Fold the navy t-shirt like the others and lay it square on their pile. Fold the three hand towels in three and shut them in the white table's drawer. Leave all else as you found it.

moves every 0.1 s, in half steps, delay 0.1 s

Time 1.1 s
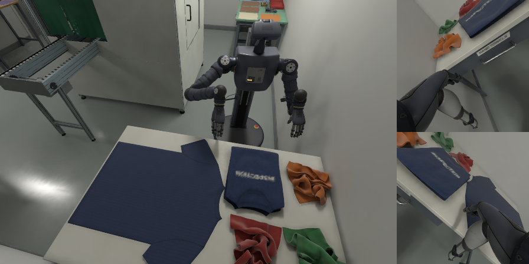C549 R532716444500600500489500401096t515488623i521606624m504606625r487607622l472604602e488709519 L651733454500600500511500599096t515512623i521394624m504394625r487393622l472396602e684748514

hold
E491498
E468493
E435486
E402480
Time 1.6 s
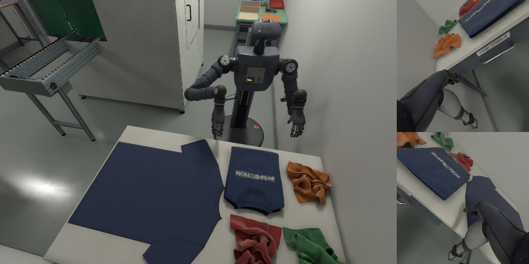C549 R532716444500600500489500401096t515488623i521606624m504606625r487607622l472604602e488709519 L651733454500600500511500599096t515512623i521394624m504394625r487393622l472396602e684748514

E375474
E361471
E360471
E374474
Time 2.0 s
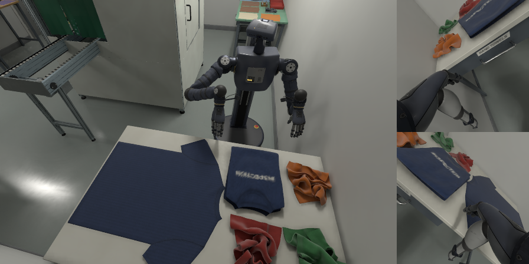C549 R532716444500600500489500401096t515488623i521606624m504606625r487607622l472604602e488709519 L650733454500600500511500599096t515512623i521394624m504394625r487393622l472396602e684748514

E400479
E436486
hold
hold
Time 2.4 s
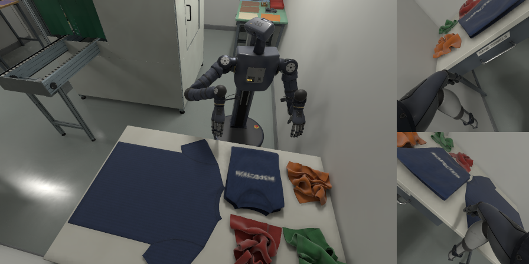C549 R532716444500600500489500401096t515488623i521606624m504606625r487607622l472604602e488709519 L650733454500600500511500599096t515512623i521394624m504394625r487393622l472396602e684748514

hold
hold
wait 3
R500496500 L500496500
R500486500e500486500 L500486500e500486500
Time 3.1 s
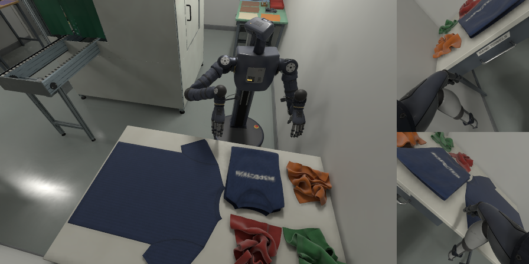C549 R532716444500600500489500401096t515488623i521606624m504606625r487607622l472604602e488709519 L651733454500600500511500599096t515512623i521394624m504394625r487393622l472396602e684748514

R500474500e500474500 L500474500e501474503
R500464500e499464502 L500464500e501464503
R501456503e500458500 L502456501e499458497
R500446500e500452496 L500448500e498452492
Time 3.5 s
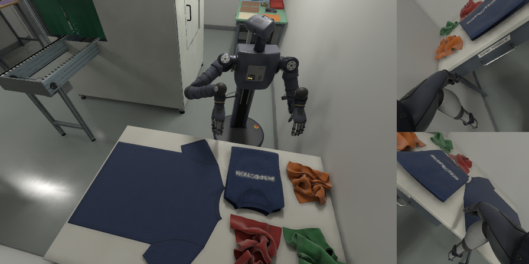C549 R532711444500600500489500401096t515488623i521606624m504606625r487607622l472604602e488704519 L650728454500600500511500599096t515512623i521394624m504394625r487393622l472396602e684743514

R500448500e502454497 L500448500e499452493
R500452500e501456498 L499452502e505452496
R502458501e500456500 L499456502e505454498
R500456500e500456500 L500456500e503456499
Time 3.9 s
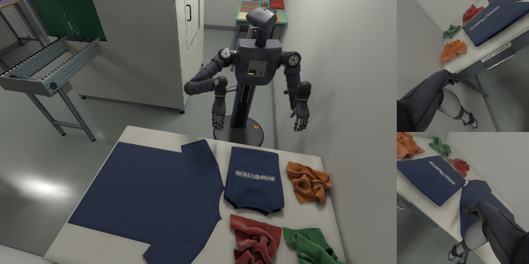C549 R532700444500600500489500401096t515488623i521606624m504606625r487607622l472604602e488694519 L650717454500600500511500599096t515512623i521394624m504394625r487393622l472396602e684733513

R500460500e499458502 L500460500e494460503
R500460500e499458502 L500460500e494460503
R499458502e500458500 L500458500e500458500
R499456502e500458500 L502456501e508454498
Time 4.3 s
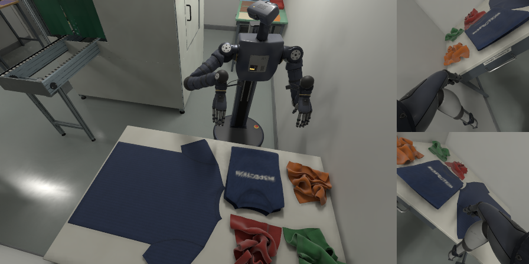C549 R532691444500600500489500401096t515488623i521606624m504606625r487607622l472604602e488685519 L650708454500600500511500599096t515512623i521394624m504394625r487393622l472396602e683724513

R502458501e500458500 L502460501e499460502
R502460501e500458500 L500460500e496460503
R500458500e500458500 L498456499e501456498
R498458499e500458500 L500456500e500458500
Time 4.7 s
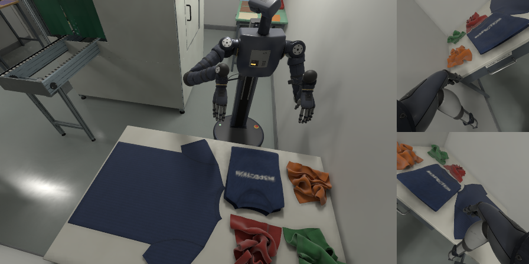C549 R532682444500600500489500401096t515488623i521606624m504606625r487607622l472604602e488676519 L651699454500600500511500599096t515512623i521394624m504394625r487393622l472396602e684715513

R500456500e500456500 L502458501e502458501
R502458501e500458500 L499460502e498460503
R500458500e500458500 L500458500e497458501
R500460500e499460502 L500460500e498460503
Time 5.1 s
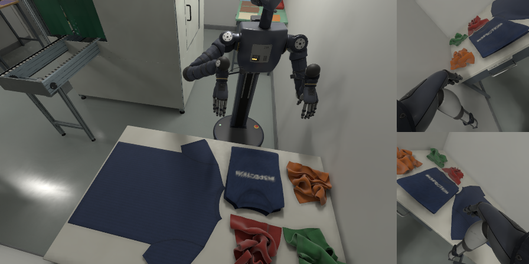C549 R532673444500600500489500401096t515488623i521606624m504606625r487607622l472604602e488667519 L651690454500600500511500599096t515512623i521394624m504394625r487393622l472396602e684706513

R500468500e498462503 L500468500e502462508
R500480500e500472504 L500480500e503474511
R500490500 L500490500
R500496500
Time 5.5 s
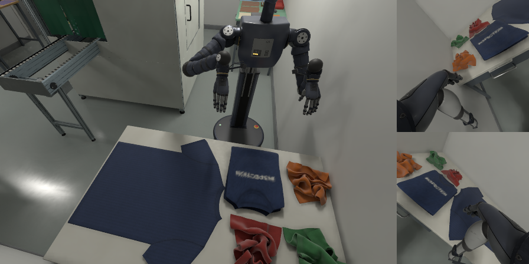C549 R532666444500600500489500401096t515488623i521606624m504606625r487607622l472604602e488659519 L650683454500600500511500599096t515512623i521394624m504394625r487393622l472396602e684699514

hold
L500498500
hold
hold
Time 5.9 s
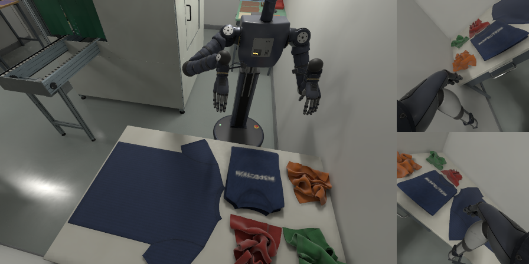C549 R532666444500600500489500401096t515488623i521606624m504606625r487607622l472604602e488659519 L650683454500600500511500599096t515512623i521394624m504394625r487393622l472396602e684698514

B500500496
B500500488
B500500477
R497500501 B500500467
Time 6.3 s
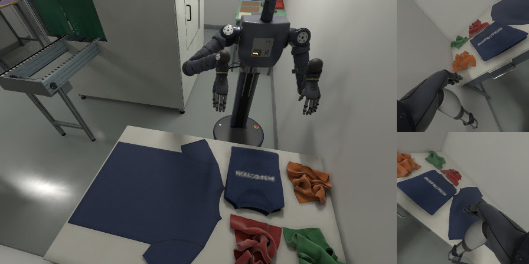C549 R531666445500600500488500401096t515488623i521606624m504606625r487607622l472604602e487659521 L649683453500600500512500599096t515512623i521394624m504394625r487393622l472396602e683698513

R496500503 L497498501 B500500459
R496500503 B500500451
L497500501 B500500443
L498500499 B500500436
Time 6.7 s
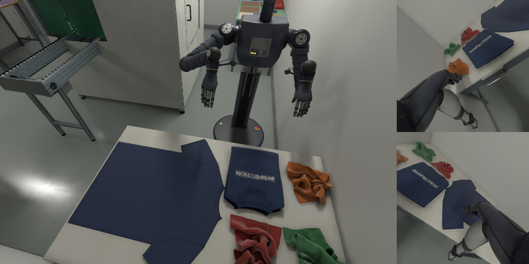C549 R516666455500600500477500403096t515488623i521606624m504606625r487607622l472604602e481659535 L634683449500600500523500597096t515512623i521394624m504394625r487393622l472396602e675698505

B500500430
R498500501 L498498501 B500500425
B500500422
R500498502 B500500419
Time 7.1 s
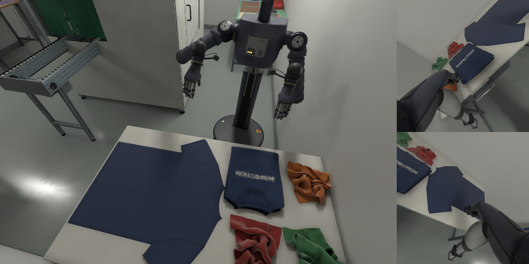C549 R493666476500600500458500409096t515488623i521606624m504606625r487607622l472604602e475659562 L608683446500600500543500590096t515512623i521394624m504394625r487393622l472396602e659698493

B500500417
B500500417
R500500502 B500500418
B500500420
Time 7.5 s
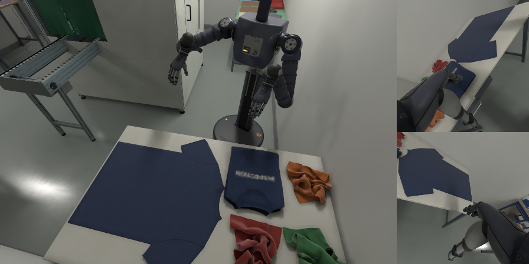C549 R472666507500600500437500422096t515488623i521606624m504606625r487607622l472604602e475659594 L576683450500600500563500578096t515512623i521394624m504394625r487393622l472396602e637698483

B500500422
B500500427
B500500432
B500500439
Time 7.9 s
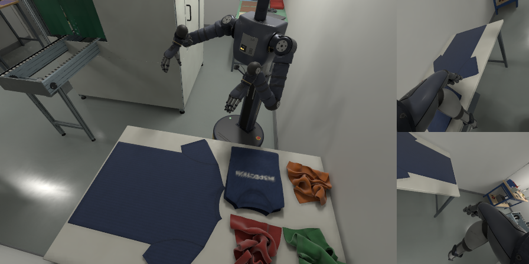C549 R459666540500600500421500439096t515488623i521606624m504606625r487607622l472604602e483659624 L548683461500600500579500561096t515512623i521394624m504394625r487393622l472396602e614698478

R501498497 B500500446
B500500454
L501500497 B500500462
R501500497 B500500471
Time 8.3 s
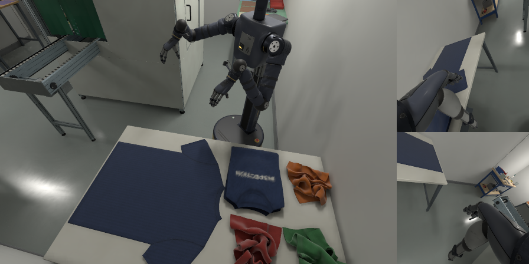C549 R455666565500600500412500453096t515488623i521606624m504606625r487607622l472604602e492659644 L530683472500600500588500547096t515512623i521394624m504394625r487393622l472396602e598698478

L504500498 B500500481
B500500491
R502498496 B502500498
L501500497 B508500500
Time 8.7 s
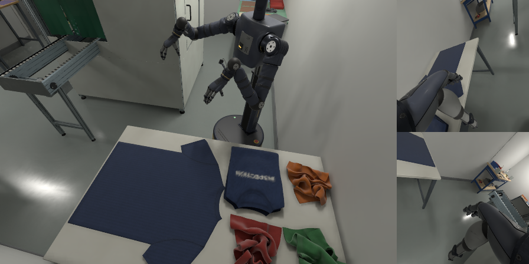C549 R455666574500600500409500458096t515488623i521606624m504606625r487607622l472604602e497659651 L523683477500600500591500542096t515512623i521394624m504394625r487393622l472396602e592698479

B516500501
R495504499 B524500501
B531500501
B537500501
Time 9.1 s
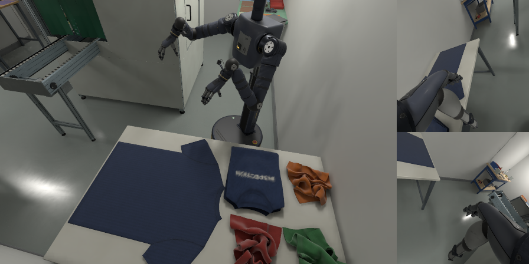C549 R451665572500600500409500458096t515488623i521606624m504606625r487607622l472604602e491659648 L520683475500600500591500542096t515512623i521394624m504394625r487393622l472396602e587698477

B544500501
B550500501
B556500500
B560500500
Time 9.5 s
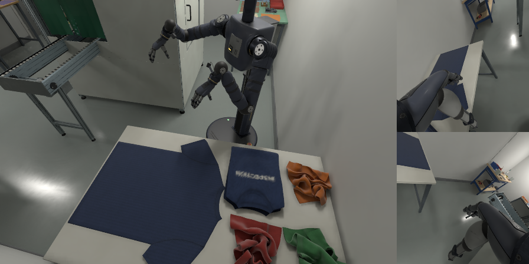C549 R433666563500600500409500458096t515488623i521606624m504606625r487607622l472604602e474659640 L502683467500600500591500542096t515512623i521394624m504394625r487393622l472396602e571698469

B564500501
B568500501
B571500501
R499500498 B573500501
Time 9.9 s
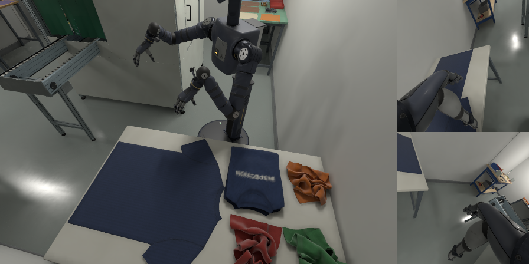C549 R409666552500600500409500458096t515488623i521606624m504606625r487607622l472604602e450659628 L478683455500600500591500542096t515512623i521394624m504394625r487393622l472396602e546698458

B573500501
B574500501
B573500501
B572500501
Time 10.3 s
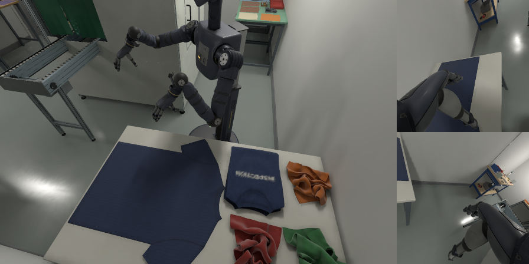C549 R380666538500600500409500458096t515488623i521606624m504606625r487607622l472604602e421659615 L449683442500600500591500542096t515512623i521394624m504394625r487393622l472396602e518698444

B570500501
B567500501
B563500501
B559500500
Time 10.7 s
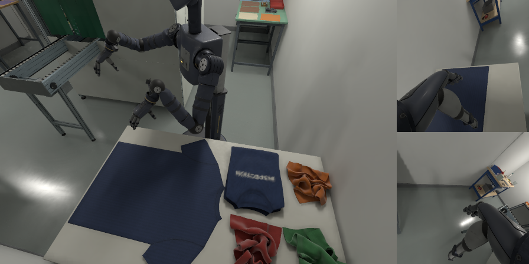C549 R353666525500600500410500457096t515488623i521606624m504606625r487607622l472604602e394659602 L423683429500600500590500543096t515512623i521394624m504394625r487393622l472396602e492698432

B554500500
B548500501
B541500501
B535500500
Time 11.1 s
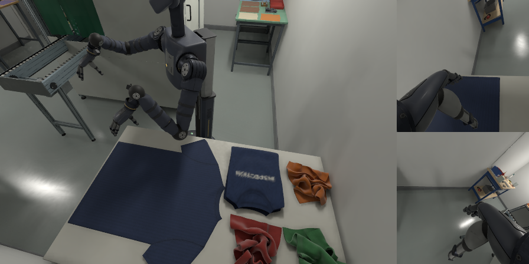C549 R332666515500600500410500457096t515488623i521606624m504606625r487607622l472604602e373659592 L401683419500600500590500543096t515512623i521394624m504394625r487393622l472396602e471698422

B528500500
B521500500
B514500500
hold
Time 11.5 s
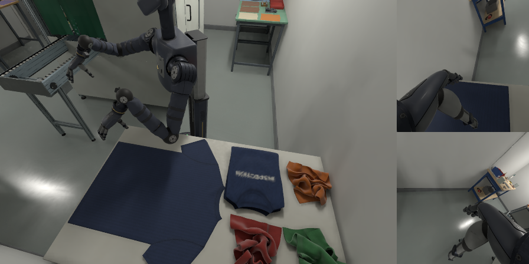C549 R320666509500600500410500457096t515488623i521606624m504606625r487607622l472604602e362659586 L390683413500600500590500543096t515512623i521394624m504394625r487393622l472396602e460698416

B501500505
B499500513
B500500525
R500500496 L501500497 B500500535
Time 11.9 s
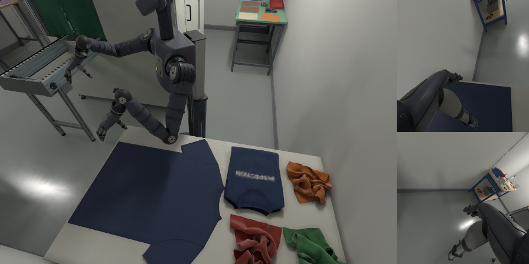C549 R320666506500600500410500456096t515488623i521606624m504606625r487607622l472604602e359659584 L391683412500600500590500544096t515512623i521394624m504394625r487393622l472396602e460698416

L500502496 B500500545
R500500496 B500500554
B500500562
L504500500 B500500568
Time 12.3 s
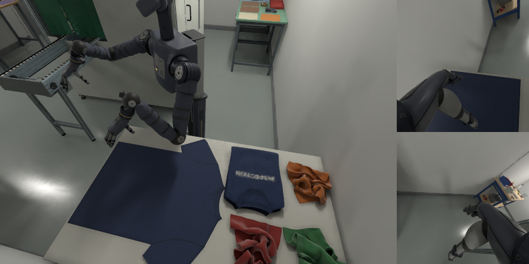C549 R321666487500600500417500445096t515488623i521606624m504606625r487607622l472604602e351659569 L404683402500600500583500555096t515512623i521394624m504394625r487393622l472396602e472698415

L504500499 B500500573
R501500498 B500500578
B500500581
B500500582
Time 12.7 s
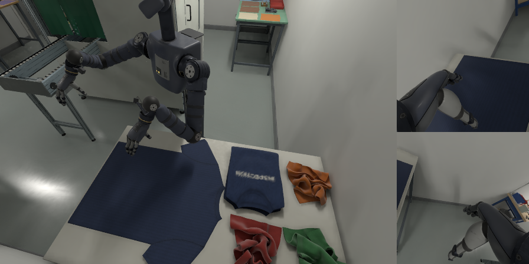C549 R331666455500600500430500428096t515488623i521606624m504606625r487607622l472604602e342659542 L430683390500600500570500572096t515512623i521394624m504394625r487393622l472396602e494698417

B500500581
B500500580
B500500577
B500500573
